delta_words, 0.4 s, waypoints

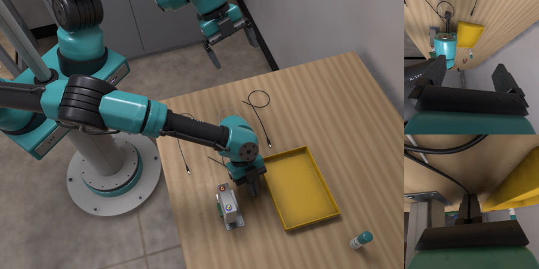R 94 913 339, 26 81 -52, 90 -1 44, 2. L 45 617 591, 40 83 -39, 88 -23 41, 94. Camera 939, -5 87 50, 100 6 0

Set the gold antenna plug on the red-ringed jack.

R up 76 near 1 tipnear 17 ccw 13 tipleft 1 close 2 L right 7 down 26 away 7 tipnear 5 ccw 16 tipleft 10 close 10
